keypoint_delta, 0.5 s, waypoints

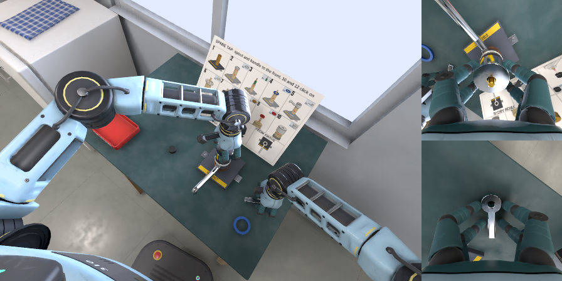R 215 743 186, 0 100 0, -14 0 -99, 33, tips 18 -24 130, 19 25 130, -19 19 129, -19 -19 130. L 76 631 318, 0 100 -1, -30 1 96, 39, tips 20 27 130, 19 -28 131, -19 -26 131, -19 25 130. Base. Camera 757, 4 87 49, 100 -5 0

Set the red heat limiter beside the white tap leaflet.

R491388508495500503503499493t500499501i500500501m500506501r500494501 L481416497504499487496499515t499473490i500542479m500539480r500463481 B500500500
